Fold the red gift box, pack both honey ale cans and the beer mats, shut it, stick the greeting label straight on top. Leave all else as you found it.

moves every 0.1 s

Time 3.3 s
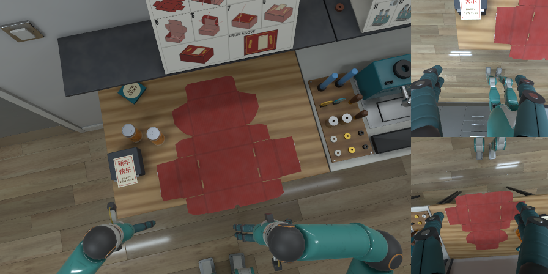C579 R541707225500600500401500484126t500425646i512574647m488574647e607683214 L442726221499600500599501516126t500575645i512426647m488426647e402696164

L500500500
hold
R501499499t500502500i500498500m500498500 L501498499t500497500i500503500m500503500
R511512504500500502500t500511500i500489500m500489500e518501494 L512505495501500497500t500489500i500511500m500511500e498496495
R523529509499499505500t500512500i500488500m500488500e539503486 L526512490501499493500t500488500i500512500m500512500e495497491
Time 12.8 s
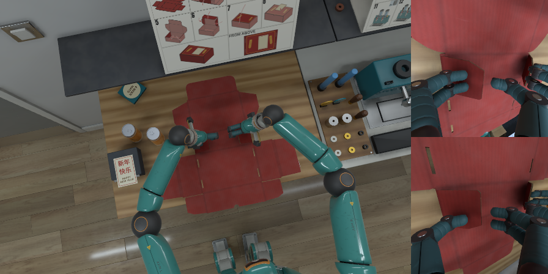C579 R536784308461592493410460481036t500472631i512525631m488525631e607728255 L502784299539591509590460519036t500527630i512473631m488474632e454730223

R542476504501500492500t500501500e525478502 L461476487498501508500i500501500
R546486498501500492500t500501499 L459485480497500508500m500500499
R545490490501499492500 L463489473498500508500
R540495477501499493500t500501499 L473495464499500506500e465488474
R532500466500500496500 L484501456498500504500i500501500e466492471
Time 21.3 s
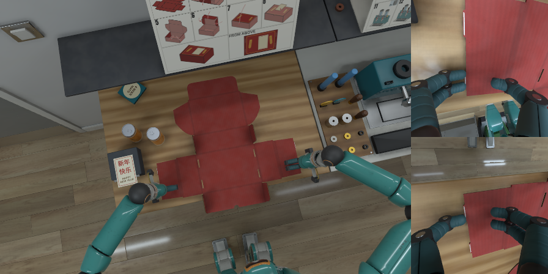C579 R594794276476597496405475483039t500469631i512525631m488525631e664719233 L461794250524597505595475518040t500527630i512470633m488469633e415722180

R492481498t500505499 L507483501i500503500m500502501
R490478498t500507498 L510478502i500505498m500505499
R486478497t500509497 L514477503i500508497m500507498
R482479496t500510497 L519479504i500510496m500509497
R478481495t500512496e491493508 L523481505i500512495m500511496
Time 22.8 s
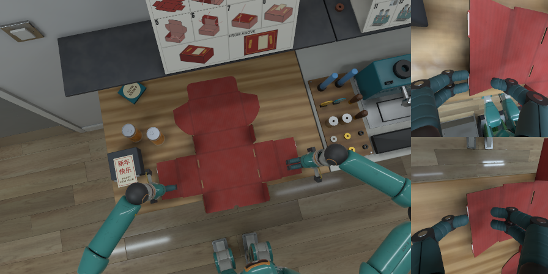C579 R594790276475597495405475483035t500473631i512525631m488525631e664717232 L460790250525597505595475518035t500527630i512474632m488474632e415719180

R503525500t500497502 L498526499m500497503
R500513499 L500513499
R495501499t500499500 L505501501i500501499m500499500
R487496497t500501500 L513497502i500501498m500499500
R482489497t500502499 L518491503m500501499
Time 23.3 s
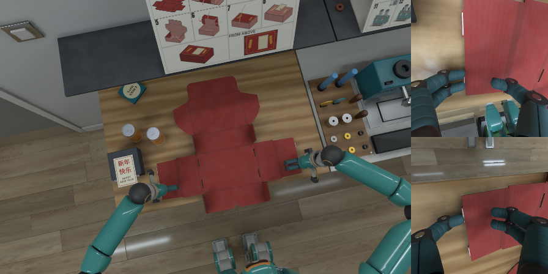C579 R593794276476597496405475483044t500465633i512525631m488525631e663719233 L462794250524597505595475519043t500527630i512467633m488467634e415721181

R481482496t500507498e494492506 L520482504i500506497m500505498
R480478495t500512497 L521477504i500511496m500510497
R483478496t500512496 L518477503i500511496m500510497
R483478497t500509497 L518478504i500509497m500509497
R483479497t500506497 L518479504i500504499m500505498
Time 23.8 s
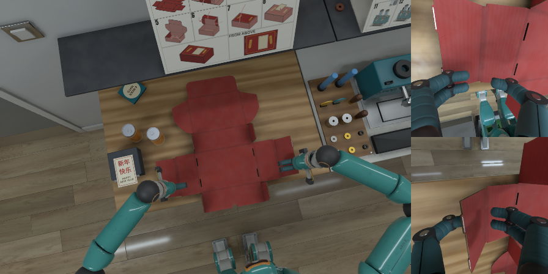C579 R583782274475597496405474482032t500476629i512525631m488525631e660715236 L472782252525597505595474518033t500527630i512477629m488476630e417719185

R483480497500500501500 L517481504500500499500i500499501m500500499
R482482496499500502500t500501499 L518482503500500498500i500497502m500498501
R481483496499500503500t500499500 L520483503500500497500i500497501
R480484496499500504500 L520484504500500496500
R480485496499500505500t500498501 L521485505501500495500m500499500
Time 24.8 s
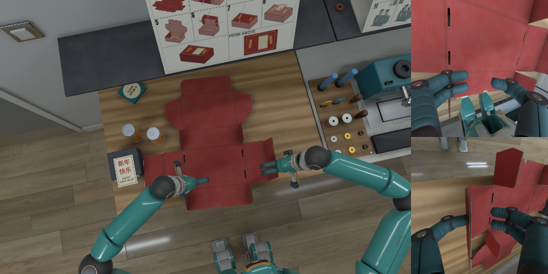C579 R560766270459591492411458484036t500473629i512525631m488525631e652714242 L495766256541591508589458517035t500527630i512475630m488474631e422717194

R475495495499500507500 L524496505501500492500
R475497495499500508500t500501500 L524498505501500492500
R475499495498500508500 L524499505502500492500
R475501495498500508500 L525500504502500492500
R480501497499500506500 L519501504501500494500
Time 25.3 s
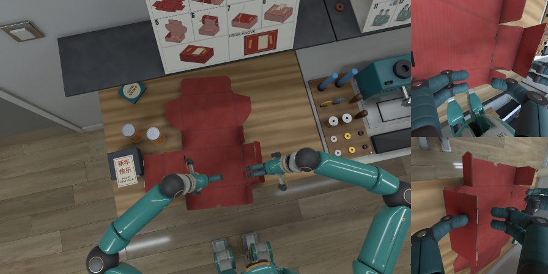C579 R546765267446584490418445485036t500473629i512525631m488525631e647718245 L509765259554584510582445516035t500527630i512475630m488475631e425722198

R491500499500500503500 L509500502
R503493501501500499500 L497493499500500502500
R513481502501500494500t500501501 L487480497499500506500
R519473503501500491500 L480472497499500509500
R523472504502500490500e502474498 L477471496498500510500
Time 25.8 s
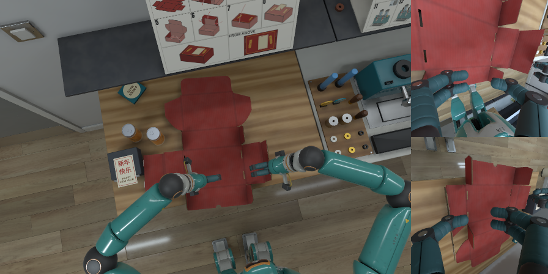C579 R551756268453588492413452484035t500474630i512525631m488525631e647714246 L503756258546588509587453516035t500527630i512475630m488475631e425717199

R519479504502500491500 L481479496498500508500
R509490502 L491490498
Rt500499499
hold
hold
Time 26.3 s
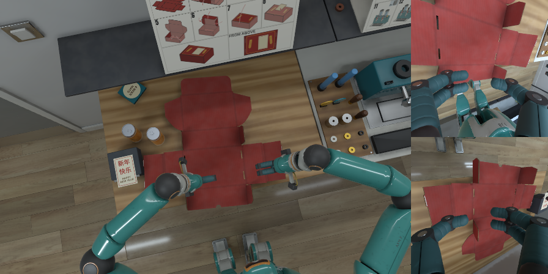C579 R555752269458591493411458484035t500473629i512525631m488525631e648708245 L499752257542591508589457517035t500527630i512475630m488475631e424713198

R503506491505501495500 L495508521496500508500
R505512482510501490500 L489516542493500515500
R507514480512502488500 L488519550492501517500e542496544
R507514480512502488500 L488519550493501517500e547494542
R506513480512502488500 L488518547494501517500
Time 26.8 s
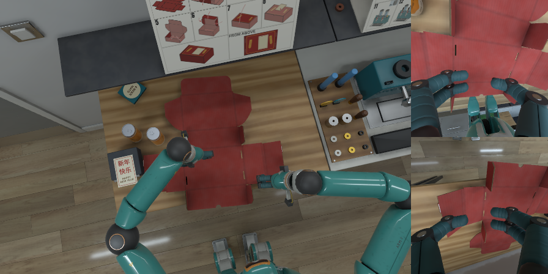C579 R559759260476596512404479481035t500473629i512525631m488525631e647705245 L494761279517598496597484519035t500527630i512475630m488475631e441712216

R505513481511502489500 L489519542494501516500
R505513482511502489500 L490526537496501512500
R506517481511502489500 L492537530498500508500
R505526481508501492500 L494532519
R504535482504500496500 L498514508
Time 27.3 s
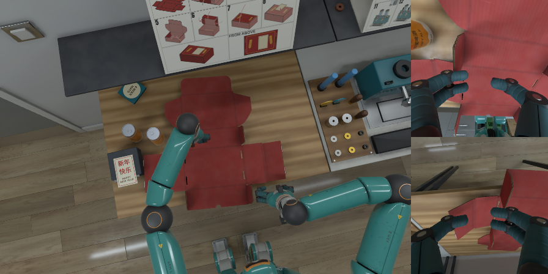C579 R562770251494595530402499482035t500473629i512525631m488525631e638706250 L489775294503599489598500519035t500527630i512475630m488475631e465716229

R503528487
R501512494
hold
hold
R490497513496501500500 L491495486501501497500
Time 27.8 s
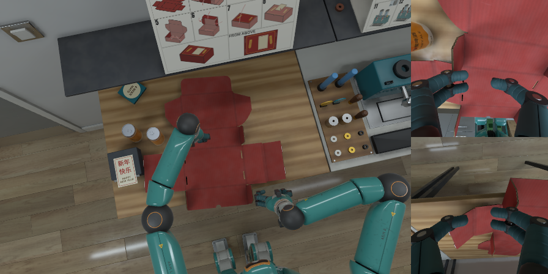C579 R562775248494595531402500482035t500473629i512525631m488525631e636711251 L489775295502599490598500519035t500527630i512475630m488475631e465716229

R479494526493503499500 L483489472503502494500
R471493531491503498500e476495508 L475489464504503492500
R468493534490503499500e471496509 L472495460504503492500
R466497534491503499500 L470501458504502492500
R463505528492502499500 L468508458504502492500
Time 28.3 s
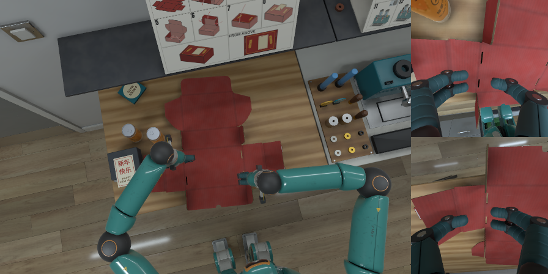C579 R547773264498599514401500487035t500473629i512525631m488525631e623710255 L477772276514599497598486514035t500527630i512475630m488475631e434716210

R459511523493502499500 L466510459504503492500
R458518519493503499500 L465513458503503492500
R461522515494502500500 L472510467503502494500
R467526512496501500500 L487505483
R477530509498501500500 L498501496
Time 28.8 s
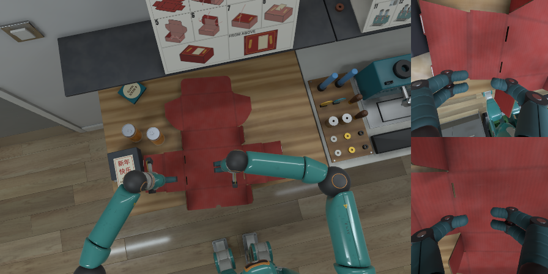C579 R525784274500600500400500491035t500473629i512525631m488526631e598719256 L462777258525597503596475509035t500527630i512475630m488475631e418716187

R489534505
R497533502e494515497
R499526500
R500516500
R500508499
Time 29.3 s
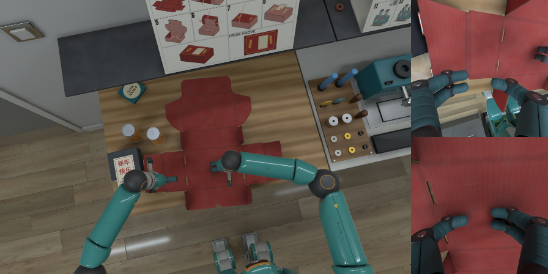C579 R523797275500600501400500491035t500473629i512525630m488525630e594726255 L462777258525597503596475509035t500527630i512475630m488475631e418716187

R501503500
R501503500
Rt500501501
R504503500 L499503498500499499500
R512503500499499500500 L496507492500498499500
R518503500499497499500 L494510488500497500500
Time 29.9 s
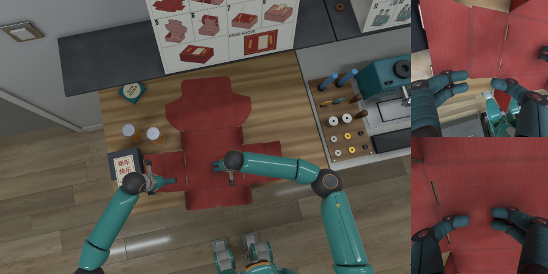C579 R525797275499600500400499490034t500475629i512526630m488526630e596726255 L461778257526597503596474511035t500527630i512475630m488475631e417716186

R521503500500497499500 L494511486500496500500
R521503500500497499500t500498501i500500501 L493511486500496500500
R521503501500497499500m500500501 L493511486500496500500
R521503500500497500500 L495509489500497500500
R521503500499497500500t500498501
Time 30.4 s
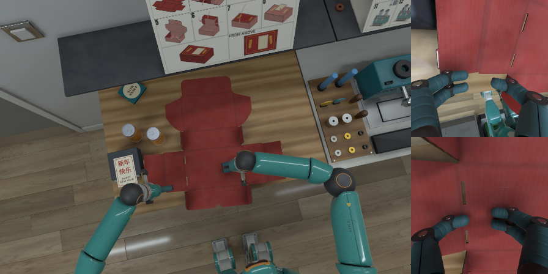C579 R535797275499600501401499484034t500475629i512526631m488526631e606726256 L458784249526597505595474518035t500527630i512475630m488475631e414716178

R518503501499497499500
Rt500497502
hold
Rt500496502m500499500
R503503500 L500500500
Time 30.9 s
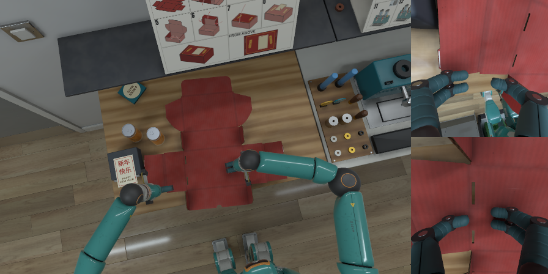C579 R538797275500600500402500482034t500475629i512526631m488526631e609726256 L458784249526597505595474518035t500527630i512475630m488475631e414716178

Rt500496502
R502496499
R501480499501501500500e502486502
R499465495503501501500e505477502
R501459488506502501500t500501500
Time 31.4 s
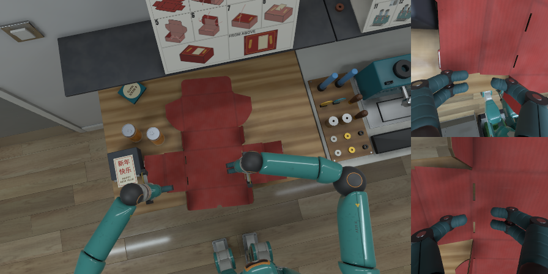C579 R538786273499600503401500483037t500471631i512526631m488525631e611720256 L458784249526597505595474518035t500527630i512475630m488475631e414716178

R504461481509503501500t500502499
R505464476510503501500
R507473471510503501500i500500499
R508487464510503501500
R509499459509503501500
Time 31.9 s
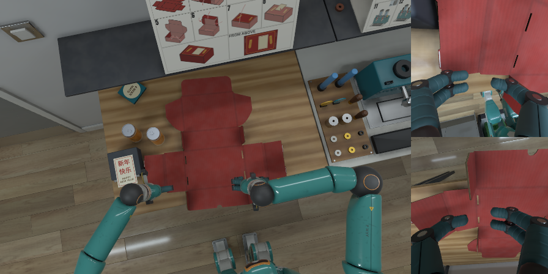C579 R542772258497597523401500489035t500473630i512526630m488525631e617710256 L458784249526597505595474518035t500527630i512475630m488475631e414716178

R510508456508503501500
R508509464506502500500e491501501
R504505482503501500500
R501501496
hold
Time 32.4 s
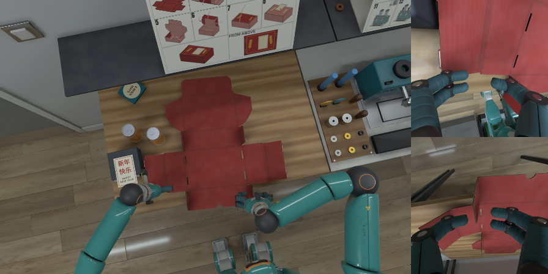C579 R544775246497595531400500491035t500473630i512526630m488525631e614711256 L458784249526597505595474518035t500527630i512475630m488475631e414716178

hold
R500512502t500505500i500495500m500495500
R501524505
R502528506
R502525506t500499499i500500501m500500499
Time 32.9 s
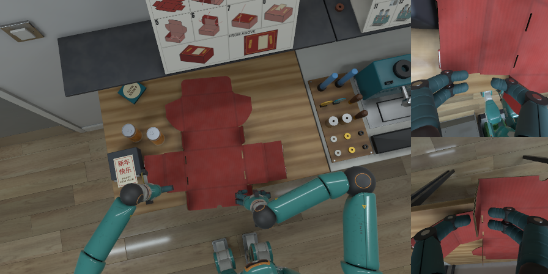C579 R545784248497595531400500491027t500477630i512521630m488521631e615716256 L458784249526597505595474518035t500527630i512475630m488475631e414716178

R501515503t500502498i500498499m500497499
Rt500501500i500499500m500499500
Rt500502499i500497499m500497499
Rt500506498i500494498m500495498
Rt500501500i500499500m500499500
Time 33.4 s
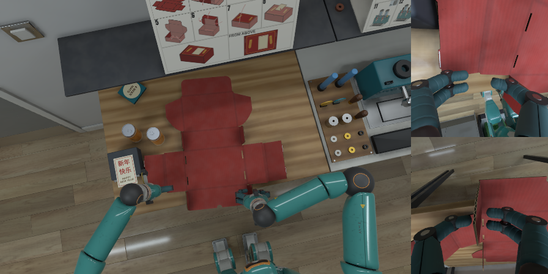C579 R545787249497595531400500491022t500479628i512519630m488518629e616718256 L458784249526597505595474518035t500527630i512475630m488475631e414716178

Rt500502501i500498501m500498501
Rt500502502i500497502m500497502
Rt500503501i500496501
Rt500504500i500495500m500495500
Rt500504500i500495500m500495500
Rt500504500i500495500m500495500
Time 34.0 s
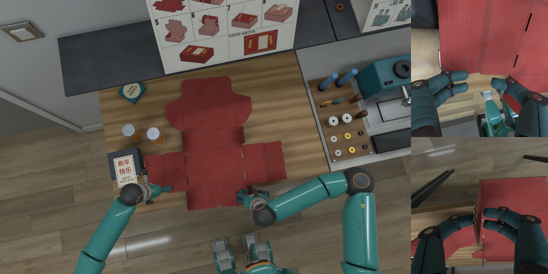C579 R545787249497595531400500491013t500484629i512514631m488513631e616718256 L458784249526597505595474518035t500527630i512475630m488475631e414716178

Ri500495500m500495500
Rt500504500i500495500m500495500
Rt500504500i500495500m500495500
Rt500504500i500495500m500496500
Rt500501499i500499499m500499499
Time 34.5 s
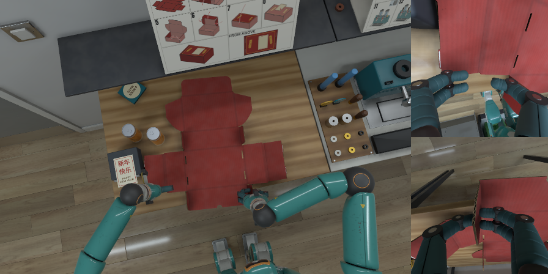C579 R545787249497595531400500491001t500489630i512507631m488506631e616718256 L458784249526597505595474518035t500527630i512475630m488475631e414716178

Rt500507495i500494496m500494496
Rt500514489i500489492m500489492
Rt500517487i500486490m500486490
hold
Rt500517488i500486491m500485491
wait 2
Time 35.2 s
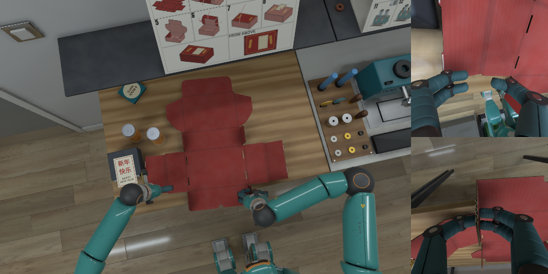C579 R545787249497595531400500491000t500491628i512506630m488506630e616718256 L458784249526597505595474518035t500527630i512475630m488475631e414716178

R507500502500500500500t500516488
R513500504500499500500
R515500504500498500500
R515500504500497500500
R515500504
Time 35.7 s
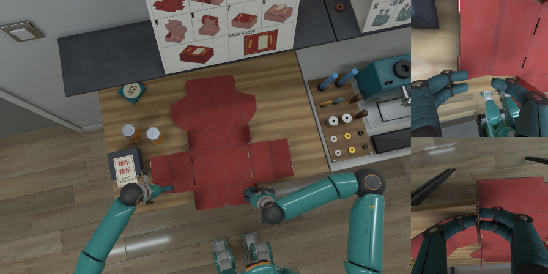C579 R552787251496595531401500488000t500491629i512506630m488506630e623717255 L458784249526597505595474518035t500527630i512475630m488475631e414716178

R515500504500498500500
R515499504500497500500
R515499504500497500500
R515500504500498500500
R514500504500498500500
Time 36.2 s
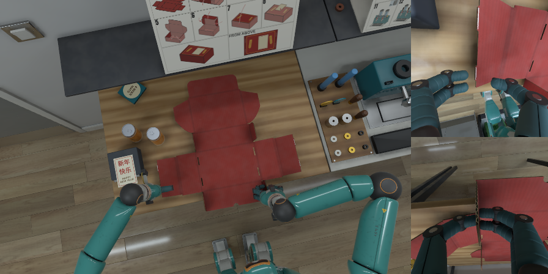C579 R560787253494595531401500483000t500491629i512506630m488506630e633716252 L458784249526597505595474518035t500527630i512475630m488475631e414716178

R508500502
R502500501
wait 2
R500499500t500509494i500492495m500492495
R500498499t500500499i500499500m500499500
R500497499t500498500i500501500m500501500
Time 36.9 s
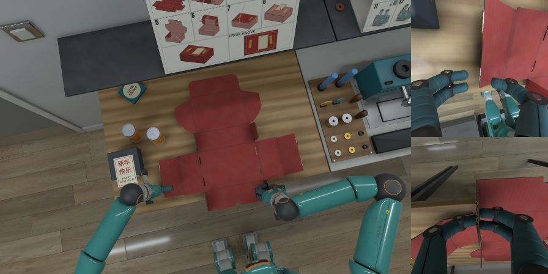C579 R562786253494595531402500482000t500491629i512506630m488506630e636715251 L458784249526597505595474518035t500527630i512475630m488475631e414716178

R500495500t500497500i500503500m500503500e500493500
R501483503t500497500i500504500m500504500
R500470508t500492501i500510500m500510500
R495469513498500499500t500485500i500517500m500517500
R488477517495500499500t500487500
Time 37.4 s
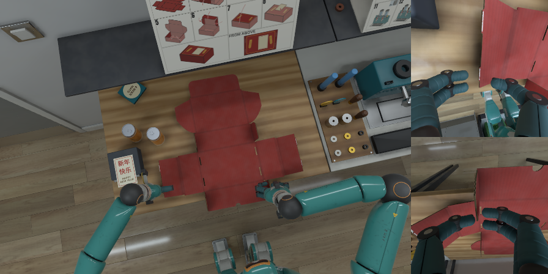C579 R562777255494595530402500482011t500484629i512512630m488512631e637707250 L458784249526597505595474518035t500527630i512475630m488475631e414715178

R478490525491500498500m500511500
R469502532487500497500t500497500i500505500
R466511533487500498500
R468517530488500498500
R475526522491500498500
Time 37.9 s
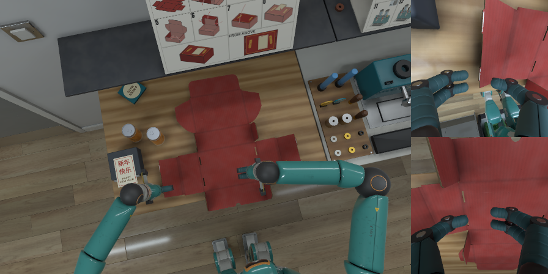C579 R546777271499600508402500482035t500473629i512525631m488526631e620711255 L458784249525597505595474518035t500527630i512475630m488475631e414716178

R482534515495500499500e475519504
R487536511497500500500e481519502
R490534508498500500500e485520500
R494527505499500500500e490516499
R498522501e495512499
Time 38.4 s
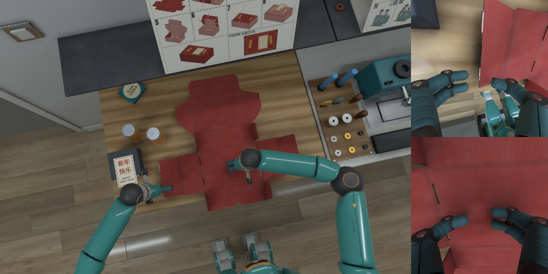C579 R539794276500600500402500482035t500473629i512525631m488526631e609721256 L458784249526597505595474518035t500527630i512475630m488475631e414716178

R500512500
hold
hold
Rt500500501
Ri500501501 L501502501
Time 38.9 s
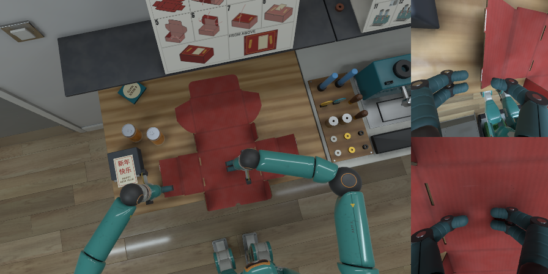C579 R539797276500600500402500482035t500473629i512525630m488525630e608722256 L458784249526597505595474518035t500527630i512475630m488475631e414716178

L504511504
Rt500501502i500501502m500501502 L507521507
L508525506
L508522504
L505513503
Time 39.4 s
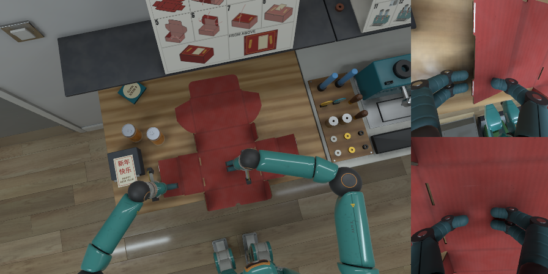C579 R539797277500600501402500482035t500474629i512525630m488525630e608722256 L462795251526597505595474518035t500527630i512475630m488475631e416721182

L503504501
L508497502
Rm500501501 L515492504e503496508
Rt500500501 L516485504
Ri500502501 L514479504
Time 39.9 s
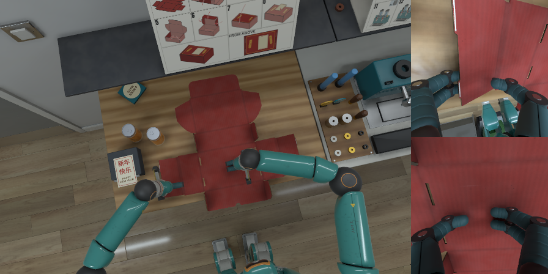C579 R539797277500600500402500482035t500473630i512525630m488525631e608722256 L468790252525597505595474518035t500527630i512474630m488475631e417721185

L514477504
Rm500502501 L515477504
L516478504
L517480504
L519481504500500498500
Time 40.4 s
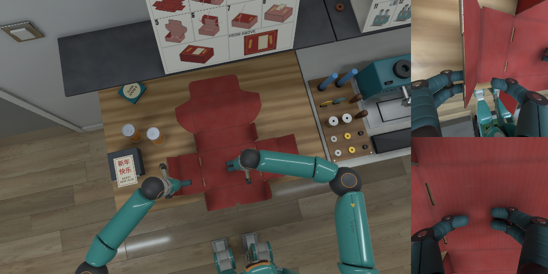C579 R539797277500600501402500482035t500474629i512525630m488525630e608722256 L476778254526597505595474518036t500527630i512474630m488474631e419717189

Ri500502502 L520482504500500497500
L520484505501500496500
L521485505501500495500
L522487505501500494500i500501501m500501500
Rm500502502 L523488505501500494500
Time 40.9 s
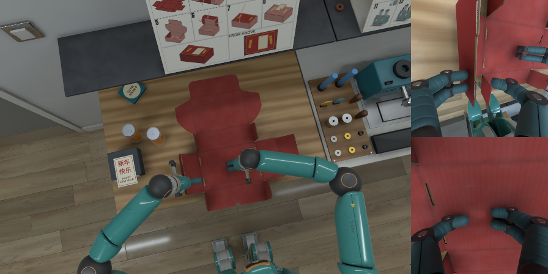C579 R539797277500600501402500482035t500474629i512525630m488525630e608722256 L488770256534594507592466518036t500527630i512474631m488474631e421717193

L523489505501500493500
L524491506501500493500i500501500
L524493506501500493500e505502508
L525495506502500492500e505503507
L526498506502500492500e505506507
